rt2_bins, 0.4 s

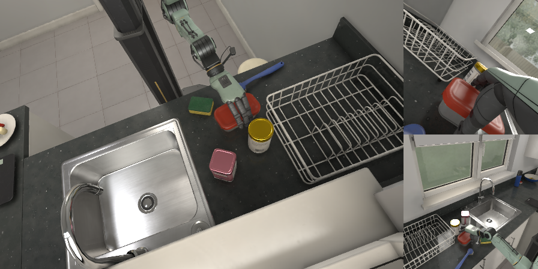R 237 -474 51, 11 -32 -94, 30 -89 34, 115, tips 19 -13 148, 27 125 149, 5 126 150, -16 126 145. Camera 149 -901 813, -8 43 -90, 97 -16 -17

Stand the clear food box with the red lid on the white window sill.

0 128 128 124 128 128 128 8 128 130 128 128 126 128 128 126 128 128 126 128
